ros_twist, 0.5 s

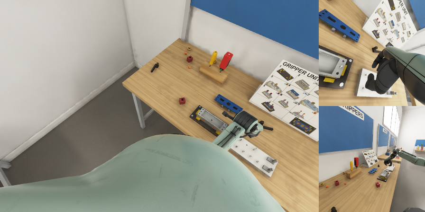R 485 -353 79, -19 -9 -98, 69 -72 -7, 12, tips 22 34 129, 23 79 131, 8 52 90, -13 48 80. Base. Camera 95 14 887, 49 12 -86, 24 -97 0

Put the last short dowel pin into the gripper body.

twist: {linear: {x: -0.016, y: -0.034, z: -0.011}, angular: {x: 0.00, y: 0.00, z: 0.00}}
gripper: {position: 0.012}
thumb: {thumb_x: 0.000, thumb_y: 0.000, thumb_z: 0.000}
index: {index_x: 0.000, index_y: 0.000, index_z: 0.000}
middle: {middle_x: 0.000, middle_y: 0.000, middle_z: 0.000}
ring: {ring_x: 0.000, ring_y: 0.000, ring_z: 0.000}
cmd_vel: {linear: {x: 0.000, y: 0.000}, angular: {z: 0.000}}
